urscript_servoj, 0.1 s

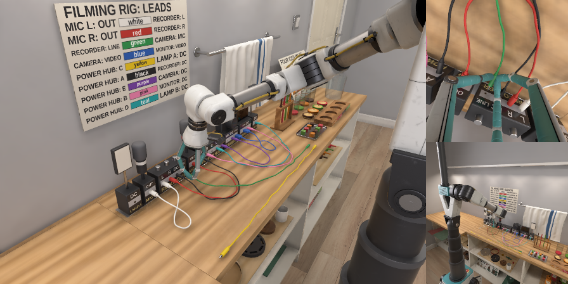R joints 55 26 -84 92 47 -77 -18, 596 -68 38, 18 -1 -98, 6 100 0, 3, tips 0 -15 198, 5 2 199, -3 2 199. Torso joints 465. Base. Camera 48 555 600, 52 -72 -46, -81 -59 0
servoj([0.9542, 0.4624, -1.4729, 1.6031, 0.8254, -1.3514, -0.3125])
rq_move(251)
set_thumb([0.000, -0.015, 0.198])
set_index([0.005, 0.002, 0.199])
set_middle([-0.003, 0.002, 0.199])
set_torso([0.465])
set_base([0.000, 0.000, 0.0000])

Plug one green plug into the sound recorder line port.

servoj([0.9555, 0.4614, -1.4727, 1.5996, 0.8214, -1.3485, -0.3138])
rq_move(235)
set_thumb([0.000, -0.002, 0.193])
set_index([-0.017, -0.009, 0.188])
set_middle([0.017, -0.010, 0.188])
set_base([0.000, 0.000, -0.0001])
